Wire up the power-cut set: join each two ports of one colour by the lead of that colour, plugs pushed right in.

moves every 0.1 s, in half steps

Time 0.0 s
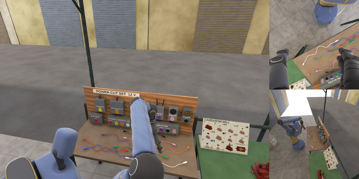C527 R525701456500600500432500573152t500408677i515590678m485590678e510622345

R496498500
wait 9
R498494501
R498486501e504492499
R496478501e504482499
R496468500e506472498
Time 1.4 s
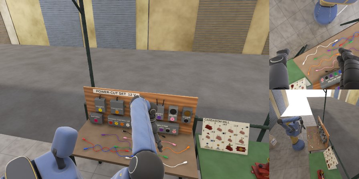C527 R526698456500600500432500573152t500408677i515590678m485590678e510620345

R496460500e504466499
R496450500e499460498
R496446501e496458500
R496450501e500460500
R498456501e504462499
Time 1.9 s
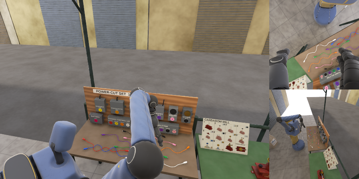C527 R525685456500600500432500573152t500408677i515590678m485590678e509609345

R497458499e506462498
R497456499e504462499
R496458500e504462499
R496458500e504462499
R496458501e506462498
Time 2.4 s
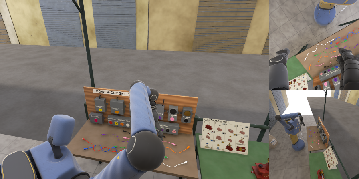C527 R526674456500600500432500573152t500408677i515590678m485590678e509598345

R496456501e504460499
R496458500e506462498
R496456500e504462499
R496458500e504462499
R496456501e504462499
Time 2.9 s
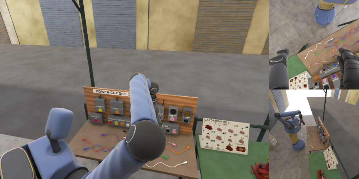C527 R525663456500600500432500573152t500408677i515590678m485590678e509587345

R496456501e504462499
R496456500e504462499
R496458500e506462498
R496458500e506462498
R496456501e504462499
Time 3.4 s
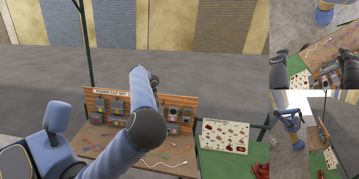C527 R526652456500600500432500573152t500408677i515590678m485590678e509576345

R496456501e504462499
R496456500e506462498
R496462500e509464496
R497470499e513468495
R497480499e509480496
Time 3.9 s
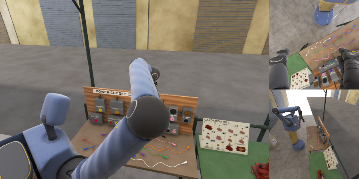C527 R526643456500600500432500573152t500408677i515590678m485590678e510565345

R496490500e506494498
hold
hold
B500501502
B500503510
B500506522
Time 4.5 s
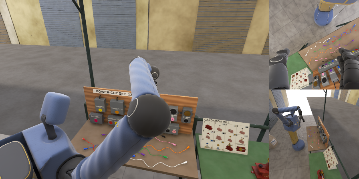C527 R525642457500600500431499572152t500408677i515590678m485590678e511564347

B500509534
B500512545
B500515555
B500518563
B500520570
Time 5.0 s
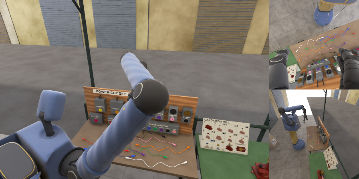C527 R508642487499600500419500559152t500408677i515590678m485590678e514564376

B499521575
B499522578
B499522578
B500521576
B500520572
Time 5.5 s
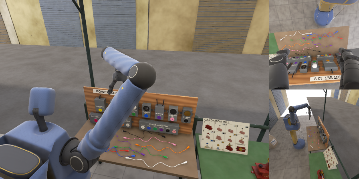C527 R471642526500600500406500534152t500408677i515590678m485590678e508564420

B500519567
B499517559
R497496497 B500514550
B500511540
B500508529
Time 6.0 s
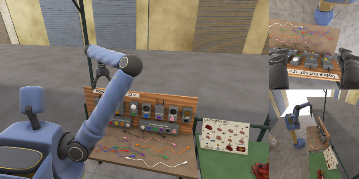C527 R438642547500600500401500513152t500408677i515590678m485590678e496564451

B500504516
hold
hold
hold
hold
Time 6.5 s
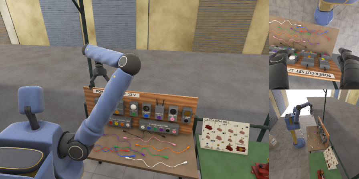C527 R434642549499600500401500511152t500408677i515590678m485590678e494564455

hold
R495496498
R499490496e506496500
R499480496e506486500
R497468497e505474502
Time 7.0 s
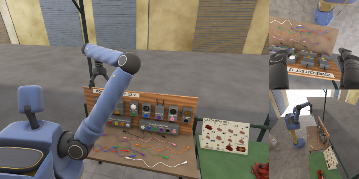C527 R434640549500600500401500511152t500408677i515590678m485590678e494562455

R497460497e503466503
R495452498e500460500
R497448499e497458499
R497450499e499458498
R497454497e504460500
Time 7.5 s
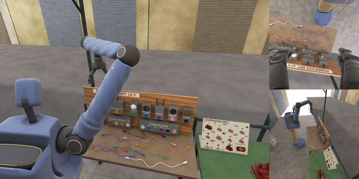C527 R434628549500600500401500511152t500408677i515590678m485590678e493551455

R497454497e504460500
R497456497e505462502
R497456497e505462502
R497456497e504462500
R497456497e504462500
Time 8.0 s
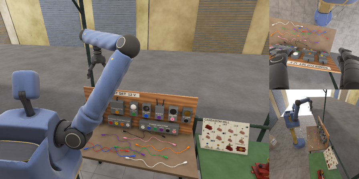C527 R434618549500600500401500511152t500408677i515590678m485590678e493539455

R497456497e503462501
R497458497e503462501
R497460497e505464502
R495460498e508464503
R497456497e505460502
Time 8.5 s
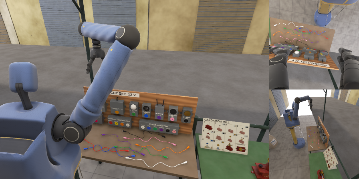C527 R434606549500600500401500511152t500408677i515590678m485590678e493529455

R497454497e504458500
R497452497e503460501
R495456498e503462501
R495460498e505464502
R497458497e505464502
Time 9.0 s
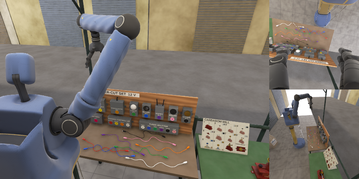C527 R433596549500600500401500511152t500408677i515590678m485590678e493517455

R497458497e505464502
R497456497e504462500
R497462497e508464503
R497468497e513468506
R497480497e510480504
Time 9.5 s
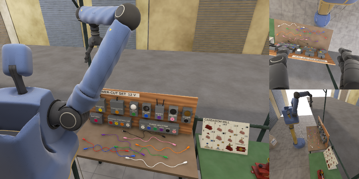C527 R434585549500600500401500511152t500408677i515590678m485590678e494507455

R497490497e507492501
hold
hold
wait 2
R499498498
R506498498500502500500
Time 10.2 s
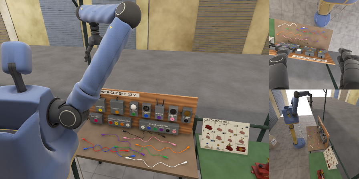C527 R434584549500600500401500511152t500408677i515590678m485590678e494505455

R516498498502504499500
R525498497502506499500
R533500496502508499500e516506481
R540502497503510501500e516508476
R547502499504512500500e521510472
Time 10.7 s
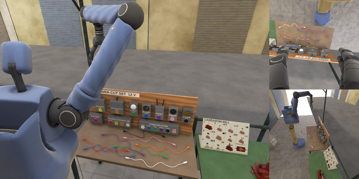C527 R442585549499600501401499517152t500408677i515590678m485590678e498507451

R557504497504514499500e523512471
R564506494504516499500e526512468
R570510492504516499500e531516464
R577512489504518499500e532518461
R583516486504520500500e533522459
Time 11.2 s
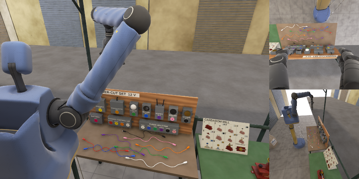C527 R461588548499600505405498531152t500408677i515590678m485590678e505510442

R588518484504520500500e536524455
R593524480504520500500e538528455
R595530475504522500500e539530452
R598534472503524501500e539534452
R600540469503524501500e541538451
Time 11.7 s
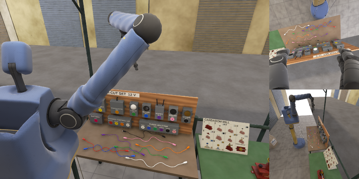C527 R488595543498600508413494550152t500408677i515590678m485590678e515518428

R600548464503524501500e543542451
R601554462501524502500e543546451
R600560460501524502500e541550451
R600564460503524501500e543554451
R598564461503524501500e541556451
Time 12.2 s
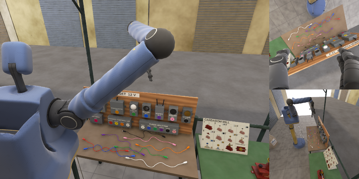C527 R516611534496599511427490567152t500408677i515590678m485590678e526531414

R595566462503524501500e541558456
R594568465504524500500e539562458
R593570467504524499500e538562459
R591572468504522499500e535562464
R587576470504522499500e534564467
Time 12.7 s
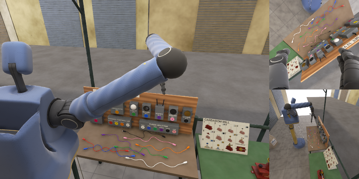C527 R540629526496599514442486580152t500408677i515590678m485590678e536547403

R582580469503522497500
R576586470503522497500
R570590470501520497500e532572478
R564596472499520498500e533574485
R557598475499518498500e530572488
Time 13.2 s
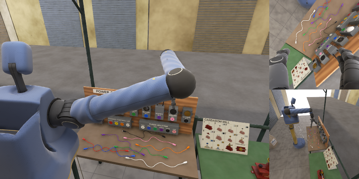C527 R562653519498599517459484590152t500408677i515590678m485590678e544565396

R549600478499518498500e527572491
R543600479499516496500e526574496
R537600479497514497500e524568501
R531598481497514497500e523568504
R525596486497512497500e521564509
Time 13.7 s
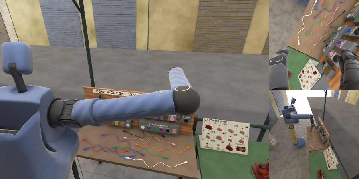C527 R576683513501599515474486595152t500408677i515590678m485590678e551583394

R519594488496510495500e520562512
R515590490496510495500e518562512
R512586491496510495500e516558519
R508582493496508495500e514554520
R502578495496506495500e513550523
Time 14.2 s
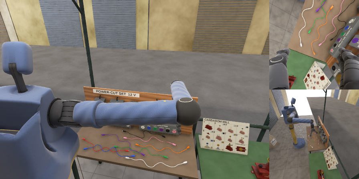C527 R581709511505599511482490598152t500408677i515590678m485590678e555599398

R501574497496504495500e512548525
R499568498496504495500e511546522
R499562498496504495500e509538522
R499556496496504495500e508534525
R496552500496502495500e508534525
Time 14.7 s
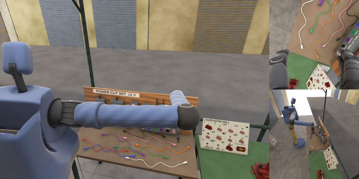C527 R582728510509599506486495599152t500408677i515590678m485590678e558609403

R494544502496502495500e507530523
R496540501e506526519
R496536500497502497500e504522522
R497528499499502496500e504520516
R496524500499500496500
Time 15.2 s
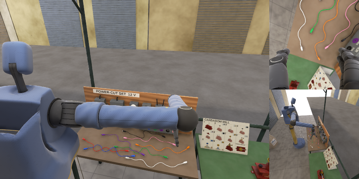C527 R581740511511599503487498599152t500408677i515590678m485590678e559615408

R496518501499500496500
R495516498
R496510500499500498500
R497506499499500498500
hold
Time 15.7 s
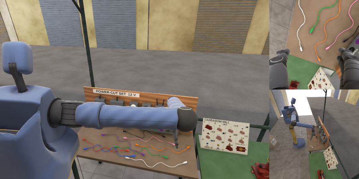C527 R581744511513599502487500599152t500408677i515590678m485590678e559617410

hold
hold
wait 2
R495494498
R493492499
hold
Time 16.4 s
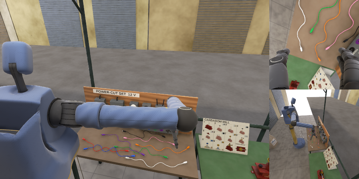C527 R581744511514599502487500599152t500408677i515590678m485590678e559617410

hold
hold
R499502503500504500500t500506500i500494500m500494500
R501506508500506500500t500512500i500488500m500488500
R502510510500508500500t500511500i500489500m500489500
R502508510499508498500t500509499i500490499m500490499
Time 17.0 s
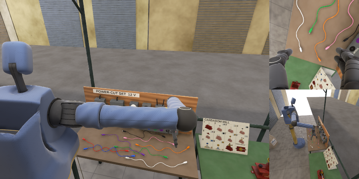C527 R581746513513599501491500600138t500419677i515579679m485579679e560619412

R501508508499508498500t500507499i500489499m500489499
R499508509500508500500t500506500i500489500m500489500
R501510513500510500500t500506500i500488500m500488500
R504514516500512500500t500507500i500487500m500487500
R505518517502514499500t500508500i500488500m500488500
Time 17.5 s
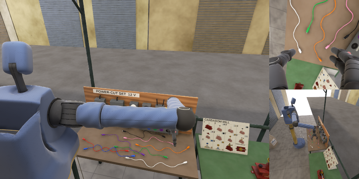C527 R582749516514599500499500600113t500428677i515564678m485564678e560622417

R506520519502514499500t500508500i500488500m500488500
R506518519499514498500t500509500i500488499m500488499
R506518519499516498500t500509500i500488494m500488494
R504518520500516500500t500510500i500488489m500488489
R506518519500514500500t500510500i500487484m500487484
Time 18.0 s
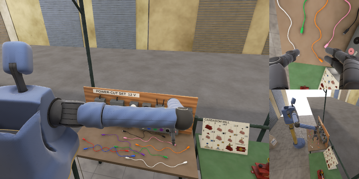C527 R585756522513599497515501599077t500443677i515542672m485542672e560628425

R506520519501514497500t500510500i500489488m500489488
R506520519501516497500t500512492i500490493m500490493
R504520520500516500500t500512487i500492498m500492498
R504520522500514500500t500512483
R506518521501514497500t500511489
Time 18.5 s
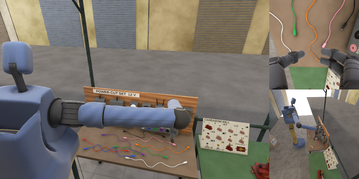C527 R587762527513599496527501596045t500460667i515528660m485528660e560634433

R506518519501516497500t500508494
R505518517500516500500t500507499
R504520520500514500500t500500502
R506520519499514498500t500498502i500497499m500497499e494518539
R506522519501514497500t500503500i500499500m500499500e494520539
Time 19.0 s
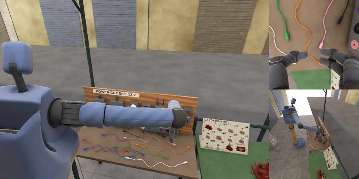C527 R589769534512599494542501591034t500469660i515525660m485525660e559639442

R506518519502514499500i500501500m500501500
R505520517500514500500i500501500m500501500
R504522516500512500500t500501499
R503524512500510500500
R502524510501510497500
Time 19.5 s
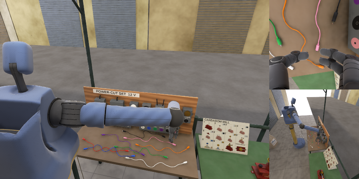C527 R591776539511599492553501585030t500473659i515525660m485525660e557644450

R501524508501508497500
R499524509500508500500
R502524510500506500500
R501522508502506499500
R498520505502504499500
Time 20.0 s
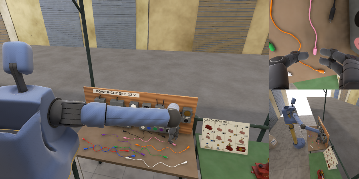C527 R592783542511599492558500581030t500473658i515525660m485525660e555649455

R500514500
R499510498499502498500
R497510499
R496510500
R497510499
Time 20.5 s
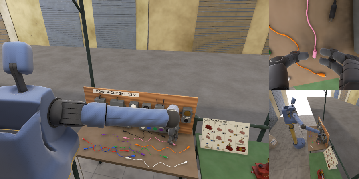C527 R592787542511599491560500580030t500473658i515525660m485525660e554652457

R497508499
hold
R497498499
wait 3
Rt500501500i500499500m500499500
R499500498500502500500t500503499i500498499m500498499
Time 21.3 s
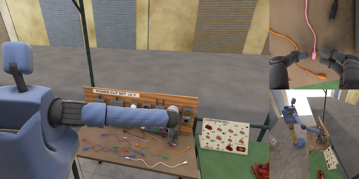C527 R592789542512599491560500580030t500473658i515525660m485525660e554653457

R501504497t500501500i500499500m500499500
R501506497501502502500t500504498i500497499m500497499
R501506497503504501500t500501500i500500501m500500501
R501508497t500504499i500497499m500497499
R499508496t500499500i500500501m500500501
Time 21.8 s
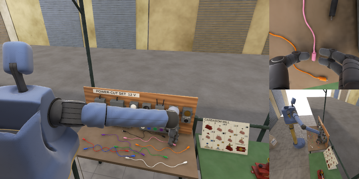C527 R593792542510599492562500579024t500476658i515523660m485523660e554654458

R499506498t500503499i500496499m500496499
R497506499t500500501i500499500m500499500
R497506499t500503499i500497499m500497499
R497506499t500499501i500500501m500500501
R497506499t500499501i500501501m500501501
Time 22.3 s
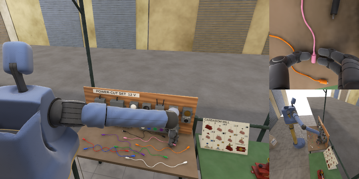C527 R593795542511599492562500579019t500478657i515520659m485520659e553656459

R497506497m500501501
R497494497
Ri500502503
R497496499
hold
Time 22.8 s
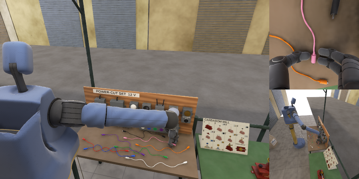C527 R593795542511599492562500579022t500477658i515521660m485521660e553656459

hold
Ri500501501
R496498500t500505500i500495500m500495500
R494498500
R494498500m500495500
Rt500503500i500496501m500495500
Rt500503500i500496501m500495500
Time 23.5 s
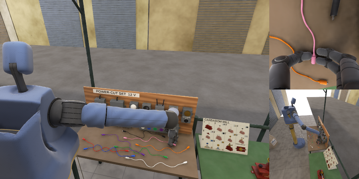C527 R593795542511599492562500579010t500483659i515515659m485515660e553656459

Rt500503500i500496501m500495500
Rt500499500i500496501m500500499
Rt500498500i500496501m500501500
Ri500495501
Ri500495500
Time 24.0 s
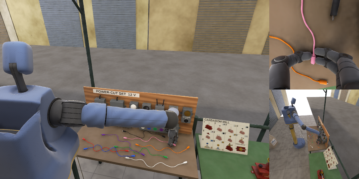C527 R593795542510599492562500579007t500482659i515509660m485514660e553656459

Ri500495500
Ri500495500
Rt500503499i500499500m500498499
Rt500505498i500499499m500497499
hold
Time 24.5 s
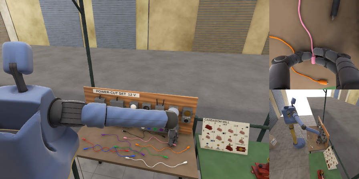C527 R593795542510599492562500579005t500483659i515506660m485514660e553656459

hold
Rm500496498
hold
hold
R497490499t500504499
